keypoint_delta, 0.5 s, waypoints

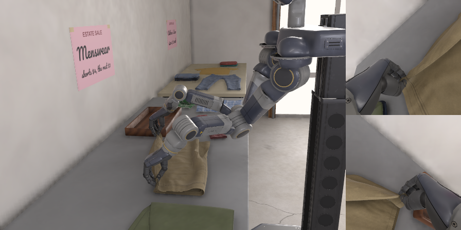R -102 543 1441, -2 100 0, -97 -2 23, 0, tips 13 49 121, 21 57 126, 2 58 125, -12 51 122, -28 53 109. L -83 556 1005, 0 100 0, 97 0 -22, 0, tips 14 -49 120, 19 -61 125, 3 -56 124, -12 -54 122, -28 -56 109. Base. Camera 1357, -2 30 95, 100 5 0

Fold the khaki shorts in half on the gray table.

R490524503504499500504500500t509532479i498475488m503487494r500501500l500500500 L499510500t506471481i501526488m501510495r500500500l500500500 B500500500
